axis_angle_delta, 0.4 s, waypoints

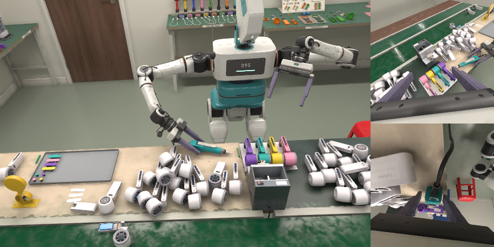R 470 -268 771, 26 76 -60, -95 32 0, 70. L 492 111 1045, 59 -39 -71, -55 -84 0, 128. Base. Camera 1540 -282 1752, -79 -3 -61, 0 100 -6

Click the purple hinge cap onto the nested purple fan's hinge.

right position: 0.0 0.0 1.5; rotation: -0.80 0.61 0.02 0.5
left position: 0.0 0.0 0.0
base: 0.0 0.0 0.0
